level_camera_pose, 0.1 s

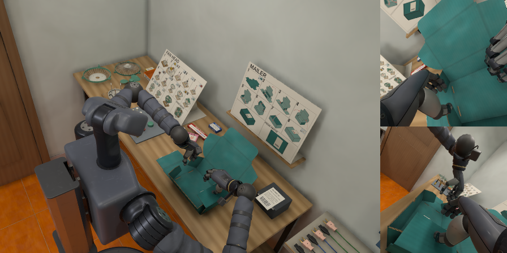R 193 1097 863, -24 91 32, -54 -40 74, 47, tips 15 16 124, 21 77 126, 4 78 125, -12 78 122, -28 80 109. L 99 1091 996, -10 99 -10, -66 -14 -74, 37, tips 15 -21 124, 21 -73 125, 4 -73 125, -13 -74 122, -28 -76 109. Base. Camera 1211, 6 66 75, 100 -9 0
R548774466476591532446460574047t500500500i500500500m500500500r500500500l500500500 L525773499490599490434486426037t500500500i500500500m500500500r500500500l500500500 B500500500

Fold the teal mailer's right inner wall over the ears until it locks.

R549776466475591533446459573054t496492500l501500500 Lt500500501
